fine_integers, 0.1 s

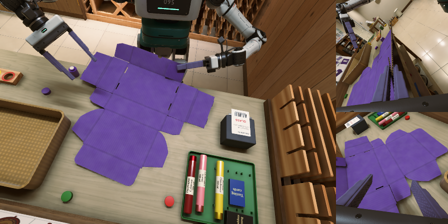R 517 -326 1035, 36 60 -72, 58 -75 -33, 95. L 408 60 944, -1 -95 -31, -74 21 -64, 8. Base. Camera 976 -53 1555, -47 8 -88, 1 100 8
51670,-32576,103532,-24233,-6603,-7316,9546,40802,5952,94426,8943,-20236,14664,811,0,0,0

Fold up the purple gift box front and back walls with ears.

52162,-33504,101660,-23385,-4148,-6260,9546,41562,6017,96988,9196,-19343,14249,0,0,-2,0
